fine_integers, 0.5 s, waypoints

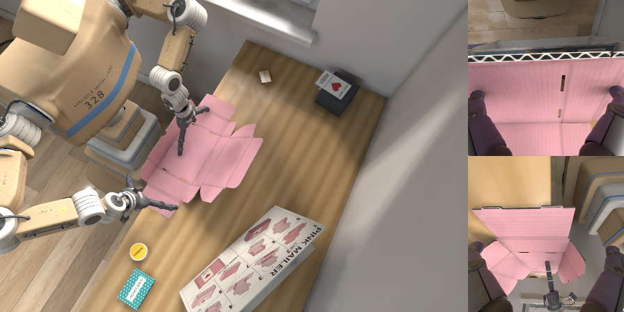R 379 -218 24, 7 53 -85, -99 11 -1, 126, tips 0 -100 127, 0 101 130. L 392 48 -4, 20 -1 -98, 2 100 -1, 126, tips 0 102 126, 0 -102 128. Base. Camera 755 -367 1152, -15 32 -93, 89 45 1
37927,-21797,2404,-17875,19858,4987,12610,0,-10041,12725,0,10087,12980,39227,4782,-386,294,29375,-141,12610,0,10162,12608,0,-10240,12839,0,0,0

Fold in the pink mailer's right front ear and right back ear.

37745,-20480,1402,-17628,20205,5049,12610,0,-10040,12724,0,10138,12952,39283,4891,-997,103,29397,-18,12610,0,9862,12908,0,-9543,13336,0,2,-1
